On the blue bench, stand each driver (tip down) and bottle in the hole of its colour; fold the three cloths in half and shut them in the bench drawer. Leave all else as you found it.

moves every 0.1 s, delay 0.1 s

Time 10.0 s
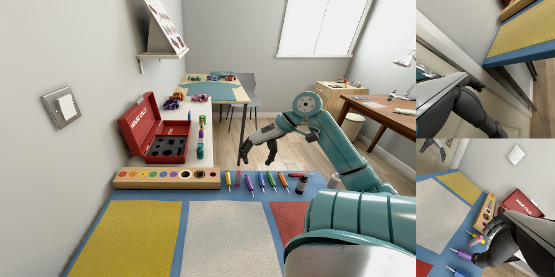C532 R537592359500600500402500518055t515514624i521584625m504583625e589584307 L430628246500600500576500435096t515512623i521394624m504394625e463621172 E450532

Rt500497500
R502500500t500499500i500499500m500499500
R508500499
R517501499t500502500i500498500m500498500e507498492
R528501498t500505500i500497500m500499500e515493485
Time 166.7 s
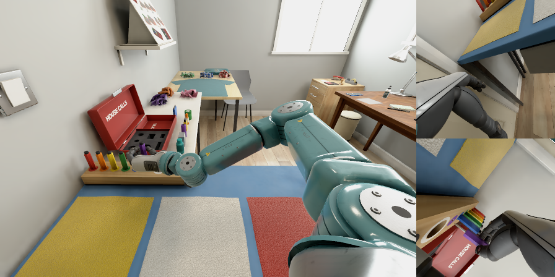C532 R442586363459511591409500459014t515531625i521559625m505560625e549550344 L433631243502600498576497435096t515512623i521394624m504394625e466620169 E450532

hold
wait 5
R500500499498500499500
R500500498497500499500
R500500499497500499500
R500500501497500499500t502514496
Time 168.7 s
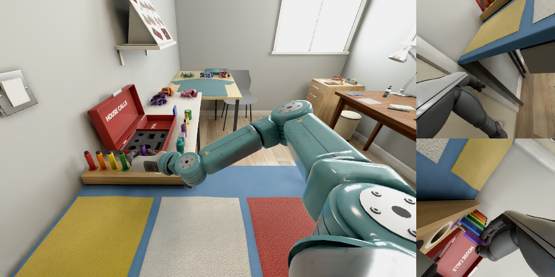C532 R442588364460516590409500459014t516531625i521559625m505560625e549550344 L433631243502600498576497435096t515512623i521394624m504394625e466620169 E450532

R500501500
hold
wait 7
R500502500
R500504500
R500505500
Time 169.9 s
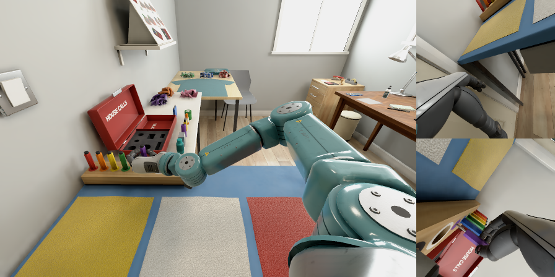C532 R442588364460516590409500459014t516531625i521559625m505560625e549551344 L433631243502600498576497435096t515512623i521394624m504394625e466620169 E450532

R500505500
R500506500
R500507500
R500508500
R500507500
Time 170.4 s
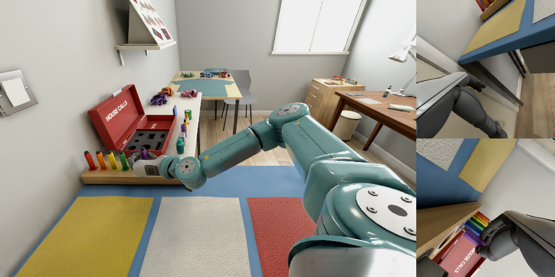C532 R442591364460516590409500459014t516531625i521559625m505560625e548552344 L433631243502600498576497435096t515512623i521394624m504394625e466620169 E450532

R500506500
R500505500
hold
hold
hold
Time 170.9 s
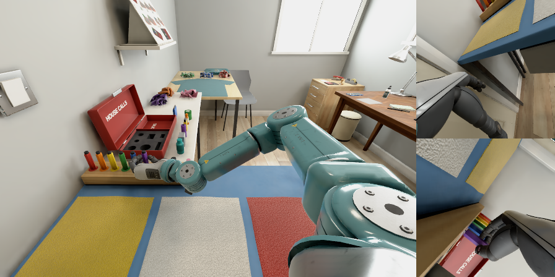C532 R442594364460516590409500459014t516531625i521559625m505560625e548554344 L433631243502600498576497435096t515512623i521394624m504394625e466620169 E450532

R501500500t501507498i500496499m500497499
R502500501t501500500i500499500m500499500
R502500501t500499500i500501500m500501500
R502499499
R504497492t499501500
R507495485
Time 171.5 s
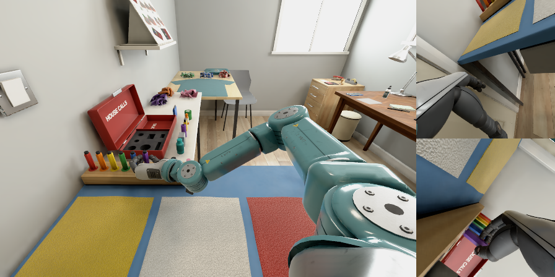C532 R443594363460516590409500459017t516529625i522561625m505561625e548554344 L433631243502600498576497435096t515512623i521394624m504394625e466620169 E450532

R509494482t499495500i500506500m500506500e505496500
R509495482t499493499i500507500m500507500e504496500
R505497488t500496499
hold
Rt500501500
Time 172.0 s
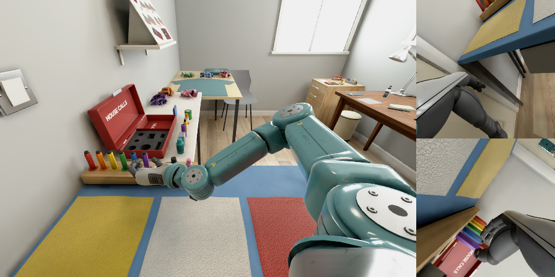C532 R447591356459516590409500459028t515524624i522568625m505568625e551552343 L433631243502600498576497435096t515512623i521394624m504394625e466620169 E450532

Rm499500500
hold
hold
R500499500 L500499500
R500495500e507505497 L500495500e500495499
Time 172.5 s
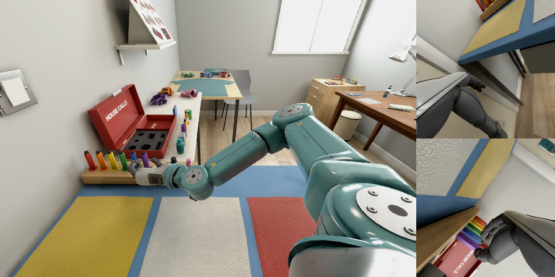C532 R447592356460516590409500459028t515525624i522568625m504568625e551552343 L434631243502600498576497435096t515512623i521394624m504394625e466620169 E450532

R500486500e512507493 L500487500e500488499
R501479500e513502491 L500480500e501481500
R501473499e511497491 L500474500e501479502
R500472500e510494491 L500472500e500478503
R500474500e508492491 L500473500e493478501
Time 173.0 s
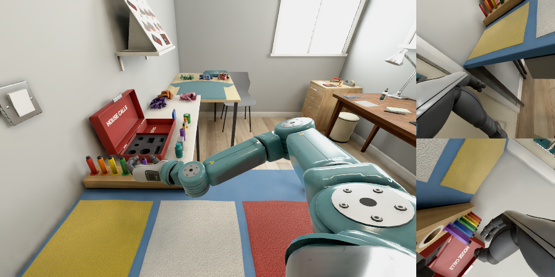C532 R444590358460516590409500459028t515525624i522568625m504568625e552562342 L431630245502600498576497435096t515512623i521394624m504394625e464622172 E450532

R500476500e506491492 L500476500500500500500e486478497
R500479500e505492492 L500478500e488478496
R499481500e504494491 L500480500e495478497
R499485500e504497490 L500484500e500478496
R500492501e503503490 L500492500e501484495
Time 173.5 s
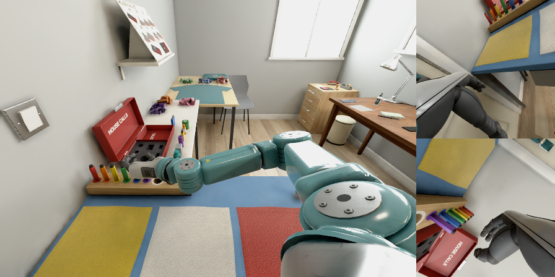C532 R440590361459516590409500459028t515525624i522568625m504568625e552570341 L427630248502600498576497435096t515512623i521394624m504394625e456623175 E450532

Re502507493
hold
hold
hold
hold
R500500500 B500500499
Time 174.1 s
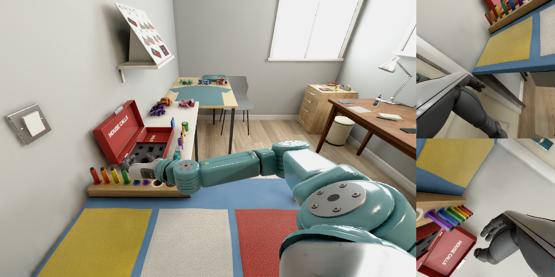C532 R439592362460516590409500459028t515525624i522568625m504568625e552574339 L426632249502600498576497435096t515512623i521394624m504394625e455621174 E450532

B500500490
B500500476
B500500460
B500500447
B500500437
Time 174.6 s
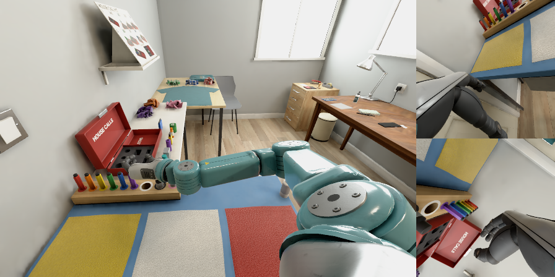C532 R440592362460516590409500459028t515525624i522568625m504568625e549574340 L426632249502600498576497435096t515512623i521394624m504394625e456621173 E450532

B500500432
B500500432
B500500436
B500500443
B500500454
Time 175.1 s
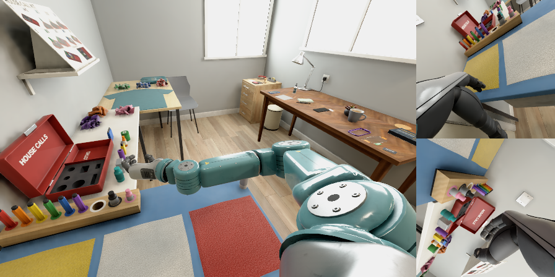C532 R439592362459516590409500459028t515525624i522568625m504568625e549574340 L426632249502600498576497435096t515512623i521394624m504394625e456621173 E450532

B500500468
B500500485
hold
hold
B500500499
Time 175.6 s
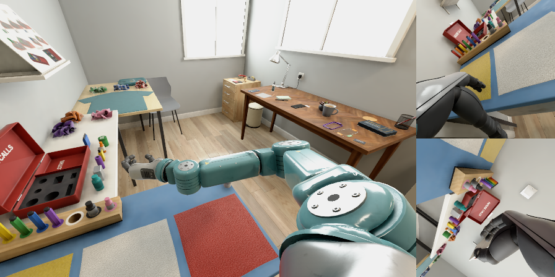C532 R439592362459516590409500459028t515525624i522568625m504568625e552574339 L426632249502600498576497435096t515512623i521394624m504394625e455621174 E450532

hold
hold
hold
hold
R506500501496501500500i499501500m500501500
R513501502492503499500t500499500i499502500m500502500
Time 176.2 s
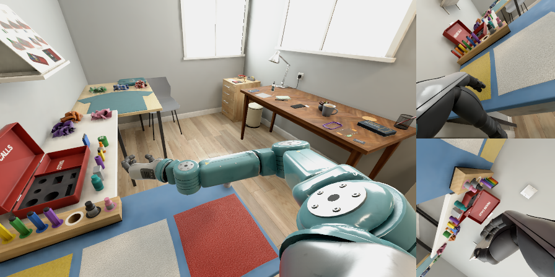C532 R440593362460516590409500459028t515525624i522568625m504568625e552574339 L426632249502600498576497435096t515512623i521394624m504394625e456621174 E450532

R521502504488505499500
R527501505485507499500t500498500i500502500m500502500
R530502506483507499500t500498500
R529502506482507499500t500497500i500502500m500502500
R529502507482507498500i500502500
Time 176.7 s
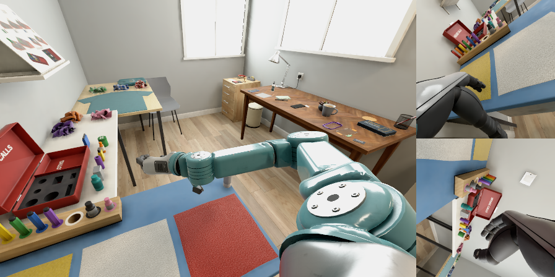C532 R453594364469539587405492470032t515523624i521570625m504571625e560567339 L426632249502600498576497435096t515512623i521394624m504394625e455621174 E450532

R529502507482508498500t500498500i500502500m500502500
R530503507483508499500i500502500
R529503506483507499500t500498500i500502500m500502500
R529503507482507498500t500498500
R529502507482507498500t500497500i500502500m500502500
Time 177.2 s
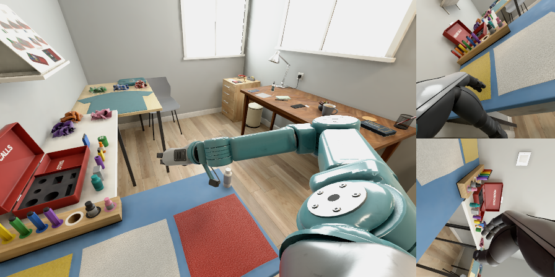C532 R470597367482568571402487488039t515520624i521574625m504574625e573553335 L426632249502600498576497435096t515512623i521394624m504394625e455621174 E450532

R530502508483507499500
R530503508483507499500t500498500i500502500m500502500
R530504508482508498500t500498500i500502500
R530504507482508498500t500498500i500502500m500502500
R530503507482507499500i500502500
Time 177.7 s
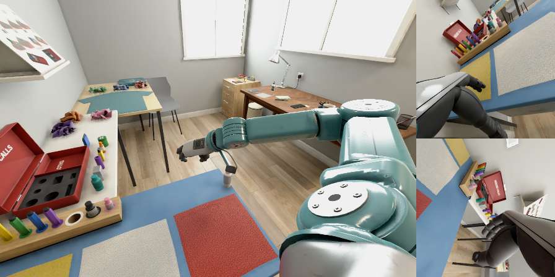C532 R485599370491586550401488504044t515517624i521576626m504576626e581544331 L426632249502600498576497435096t515512623i521394624m504394625e455621174 E450532

R530503507482507499500t500498500i500502500m500502500
R530504508482507498500t500498500i500502500m500502500
R529505508482507498500t500498500i500502500m500502500
R529504508482508499500t500498500m500502500
R529505507482507499500t500498500i500502500m501502500
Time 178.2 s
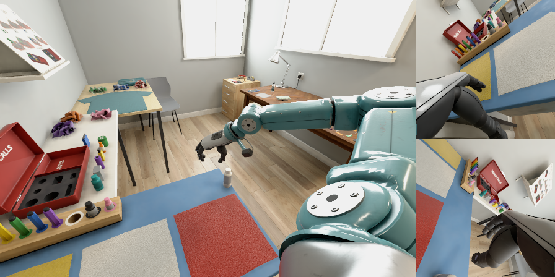C532 R502602373498598518402494521049t515515624i521579625m504579626e586536325 L426632249502600498576497435096t515512623i521394624m504394625e456621174 E450532

R528507507484506499500
R524511507487505499500m500501500
R521517506493503499500
R517520506
R513518505
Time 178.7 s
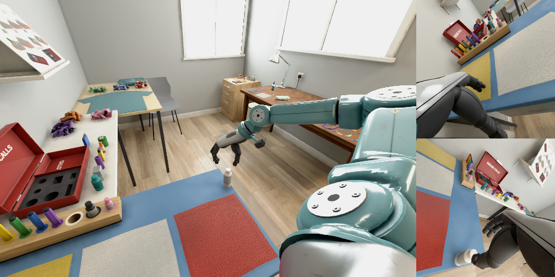C532 R514607375500600500404500528052t515513624i521581625m504581626e587536325 L426632249502600498576497435096t515512623i521394624m504394625e456621174 E450532

R509514504
R504508502
R501503500
hold
hold
hold
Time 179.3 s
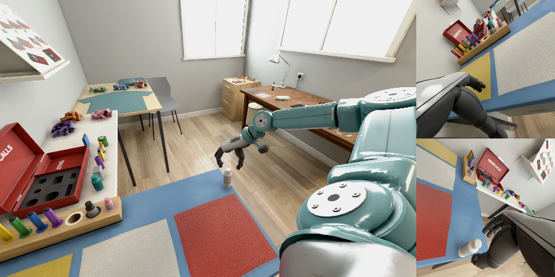C532 R517612377500600500404500529052t515513624i521581625m504581626e587537325 L426631249502600498576497435096t515512623i521394624m504394625e455621174 E450532

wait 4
R499502500
R499505499
R498509499
R498512499
R499515500
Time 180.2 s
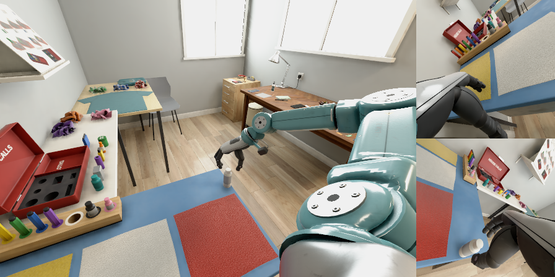C532 R516614376500600500404500529052t515513624i521581625m504581626e586537326 L426631249502600498576497435096t515512623i521394624m504394625e455621174 E450532

R499516500i500499500m500499500
R499517500
R500516500
R500514500
R500510500
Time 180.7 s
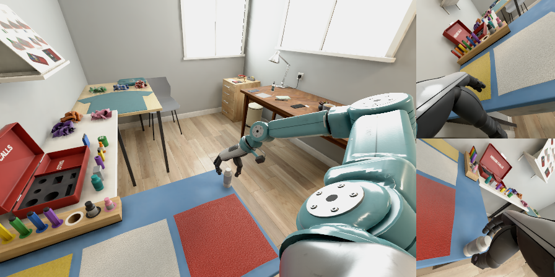C532 R516623376500600500404500529051t515513624i521580625m504580626e584541328 L426632249502600498576497435096t515512623i521394624m504394625e455621174 E450532

R500505500
hold
hold
Rt501503500i500497500m500497500
Rt501505500i500495500m500494500
Ri500495500
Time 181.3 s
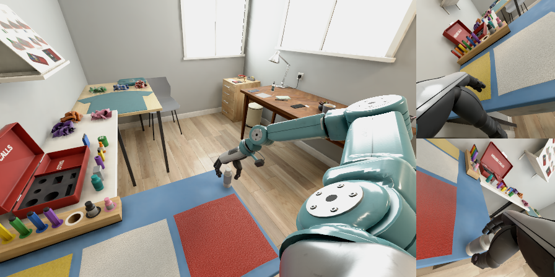C532 R516625376500600500404500529049t515515624i521578626m504578626e584542328 L426632249502600498576497435096t515512623i521394624m504394625e455621174 E450532

Rt500504500i500495500m500494500
Rt500504500i500495500m500494500
Rt500504500i500495500m500494500
Rt500504500i500494500m500494500
Rt500504500i500494500m500494500
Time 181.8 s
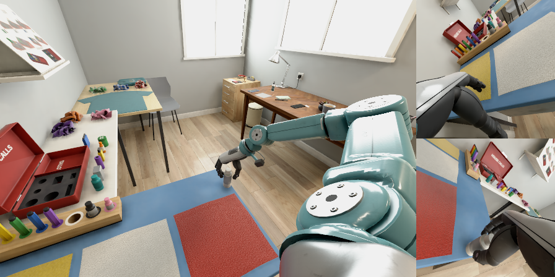C532 R516625376500600500404500529033t515521624i521570626m504569626e584542328 L426632249502600498576497435096t515512623i521394624m504394625e455621174 E450532

Rt500504500i500494500m500494500
Rt500504500i500494500m500494500
Rt500502499i500498499m500498499
Rt500509498i500495498m500497498
Rt501515496i500492497m500496497
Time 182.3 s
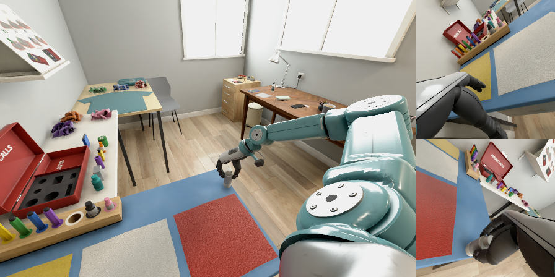C532 R516625376500600500404500529027t515522624i521565625m504564626e584542328 L426632249502600498576497435096t515512623i521394624m504394625e456621174 E450532

Rt501517496i500491497m501495498
R500500500
Ri499491497m501494498
Rm500494498
hold
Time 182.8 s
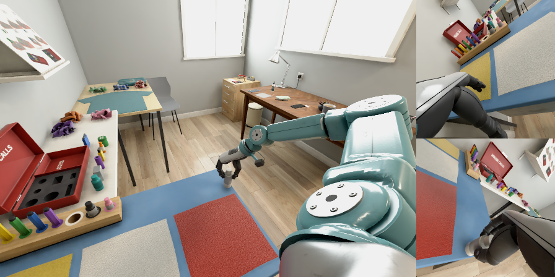C532 R516625376500600500404500529025t515524624i521564625m504564625e584542328 L426631249502600498576497435096t515512623i521394624m504394625e455621174 E450532

hold
R500498500
R500496500
R500494500
R499492500
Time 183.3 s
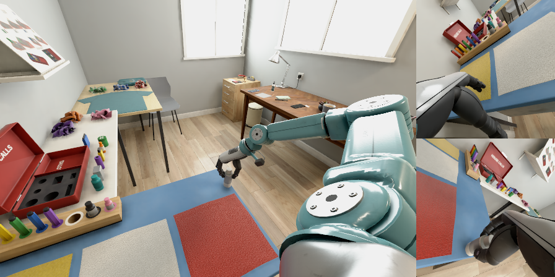C532 R516624376500600500404500529025t515524624i521564625m504564625e584541328 L426631249502600498576497435096t515512623i521394624m504394625e455621174 E450532

R497490499
R495489498
R492488496
R489487495
R492491497
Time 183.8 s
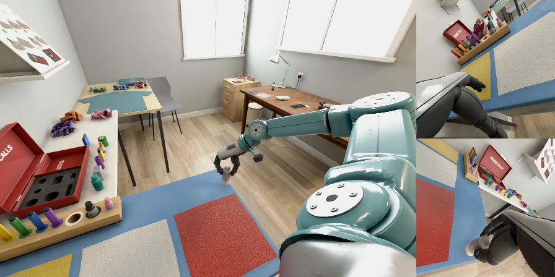C532 R513619375500600500404500529025t515524624i521564625m504564625e585540327 L426632249502600498576497435096t515512623i521394624m504394625e455621174 E450532

hold
hold
hold
R492496495500501500500
R483492490500502500500
R472487484500504500500
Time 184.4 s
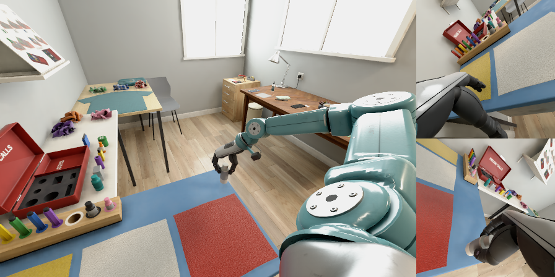C532 R511617374500600500404500529025t515524624i521564625m504564625e584539327 L426631249502600498576497435096t515512623i521394624m504394625e455621174 E450532

R465484480500505500500
R461482478500505500500
R460483478500505500500
R458486478500506500500
R456489478500506500500
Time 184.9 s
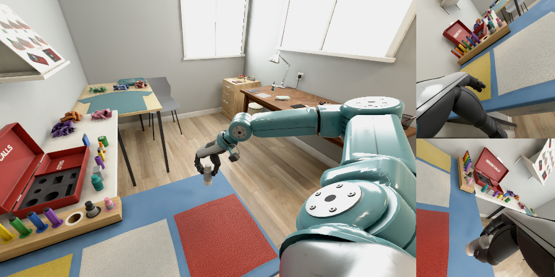C532 R493609364501600500407501536025t515524624i521564625m504564625e581544331 L426632249502600498576497435096t515512623i521394624m504394625e455621174 E450532

R454493478500507500500e467531518
R453497477500508500500e460531518
R452498477500508500500
R452499477500507500500
R452499477500507500500
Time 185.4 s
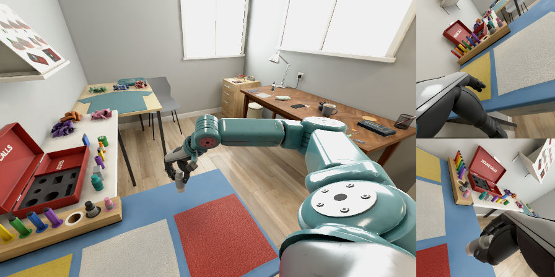C532 R469606352501600500412501548025t515524624i521564625m504564625e563559340 L426631249502600498576497435096t515512623i521394624m504394625e455621174 E450532

R452499477500508499500
R452499477500508499500
R452499476500507500500
R453500476500507500500
R453499477500507500500e441505489
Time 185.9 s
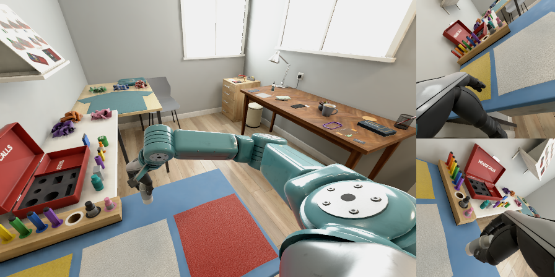C532 R444605340503600499420503560025t515524624i521564625m504564625e532572342 L426631249502600498576497435096t515512623i521394624m504394625e456621174 E450532

R452499477500507500500e443501486
R452499477500507500500e444499482
R454500479500508500500e447498478
R456500483501507500500e452496477
R460501490501504500500e461494479
